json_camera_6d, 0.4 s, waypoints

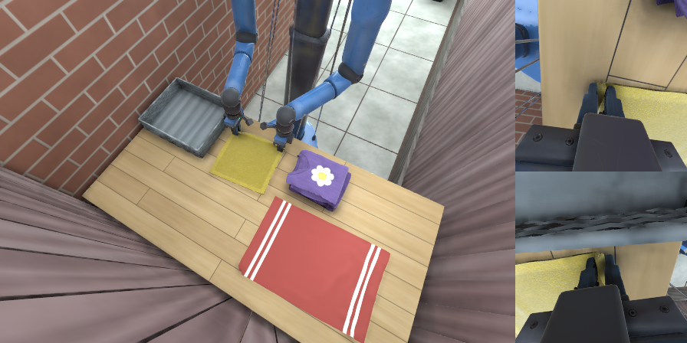R -102 -194 1149, 2 44 90, 42 -82 39, 15. L 109 -111 1105, 1 44 90, -45 80 -39, 14. Base. Camera 977, -3 -41 -91
{"right": {"position": [-0.102, -0.194, 1.149], "rotation": [-0.909, -0.366, 0.201, 0.416, -0.820, 0.393], "gripper": 0.015}, "left": {"position": [0.109, -0.111, 1.105], "rotation": [0.892, 0.403, -0.204, -0.452, 0.803, -0.388], "gripper": 0.014}, "base": [0.000, 0.000, 0.000]}

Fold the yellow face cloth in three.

{"right": {"position": [-0.101, -0.195, 1.153], "rotation": [-0.909, -0.367, 0.197, 0.416, -0.823, 0.386], "gripper": 0.008}, "left": {"position": [0.110, -0.111, 1.108], "rotation": [0.892, 0.400, -0.212, -0.452, 0.807, -0.380], "gripper": 0.004}, "base": [0.000, 0.000, 0.000]}
